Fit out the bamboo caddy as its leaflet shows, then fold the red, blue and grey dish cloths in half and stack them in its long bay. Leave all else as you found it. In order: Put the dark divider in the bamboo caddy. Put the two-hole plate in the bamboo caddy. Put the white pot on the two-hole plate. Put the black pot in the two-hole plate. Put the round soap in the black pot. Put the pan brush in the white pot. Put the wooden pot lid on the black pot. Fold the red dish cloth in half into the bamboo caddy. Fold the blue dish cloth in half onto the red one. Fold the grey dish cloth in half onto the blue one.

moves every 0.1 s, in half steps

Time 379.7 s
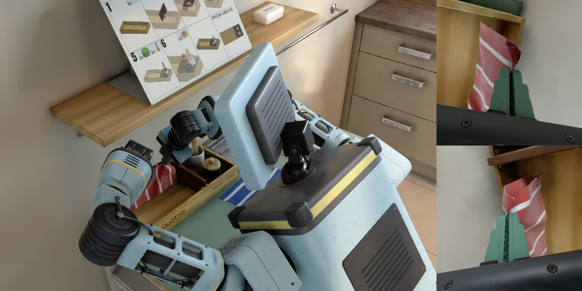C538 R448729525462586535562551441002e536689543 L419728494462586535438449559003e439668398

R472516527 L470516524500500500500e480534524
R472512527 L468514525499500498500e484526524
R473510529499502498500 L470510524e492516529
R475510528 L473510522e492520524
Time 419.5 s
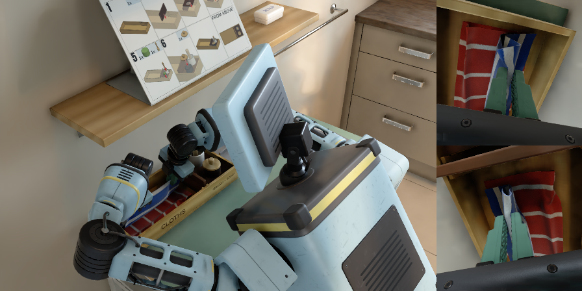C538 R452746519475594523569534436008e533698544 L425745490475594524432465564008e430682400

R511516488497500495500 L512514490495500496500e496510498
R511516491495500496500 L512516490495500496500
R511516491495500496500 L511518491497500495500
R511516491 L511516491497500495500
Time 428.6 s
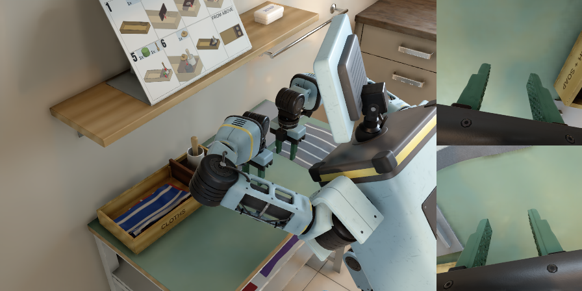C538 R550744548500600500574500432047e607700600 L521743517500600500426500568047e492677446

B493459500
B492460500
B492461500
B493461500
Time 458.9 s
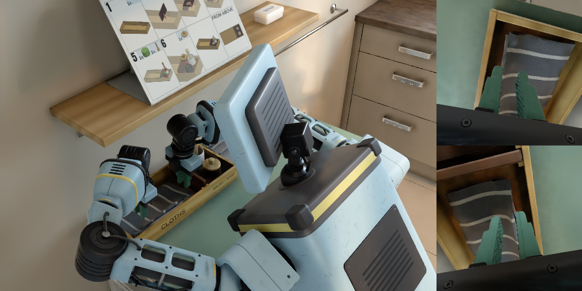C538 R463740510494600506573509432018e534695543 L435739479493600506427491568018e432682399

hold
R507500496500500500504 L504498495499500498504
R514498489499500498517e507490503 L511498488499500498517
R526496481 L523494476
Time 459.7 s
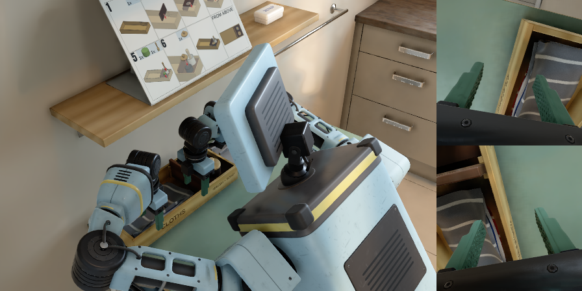C538 R475738501495600504573506432064e537693546 L445737469496600504427494568064e432680391

R549492462498500497516 L542490454498500497516
R550490463497500495500 L540492455495500496500
R550490463497500495516e511488507 L540492455495500496516
R550492463e510486505 L543490456
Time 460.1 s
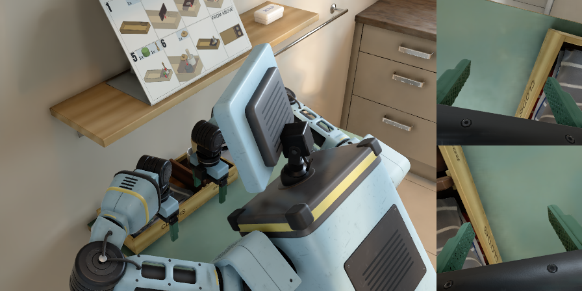C538 R484736495498600502573503431093e539691548 L452735460497600502427497568093e433680384

R549492462496498498513e506490501 L543490456498500497513
R546492464e506490501 L540492458498500497500
R540492470498500497504e503494501 L535494461498500497504
R531494478498500497500e502494499 L525494472498502497500
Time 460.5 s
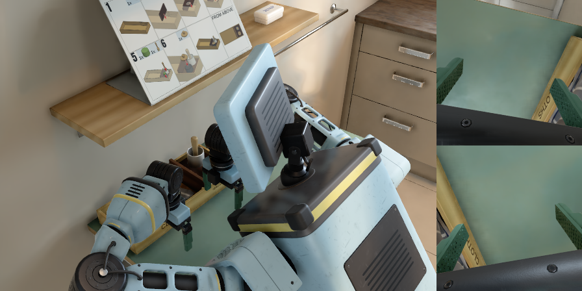C538 R495734486499600501573501432110e540689548 L461733450499600501427499568110e434680377

R519498485e500500500 L515496483
R508498495e500500500 L507498493
R503500498
hold
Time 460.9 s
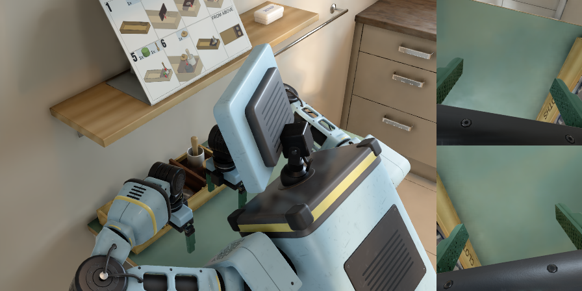C538 R497734485500600500573500432110e541689548 L463733449500600500427500568110e435680376

L500500500
hold
hold
hold
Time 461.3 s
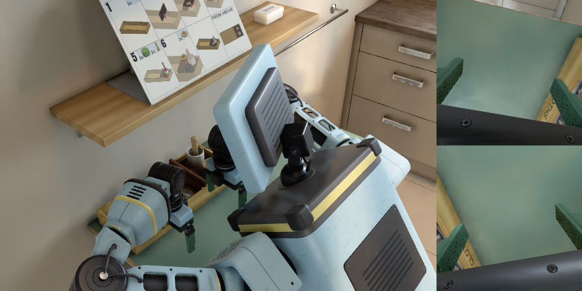C538 R497734485500600500573500432110e540689548 L463733449500600500427500568110e435680376

hold
hold
hold
hold
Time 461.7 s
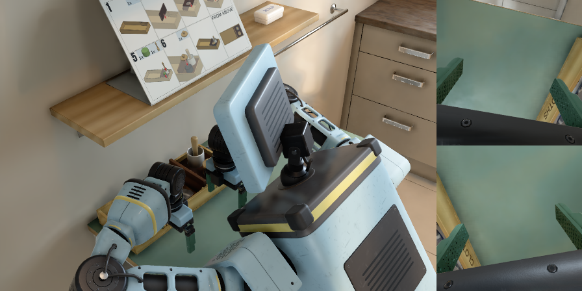C538 R497734485500600500573500432110e540689548 L463733449500600500427500568110e435680376

done
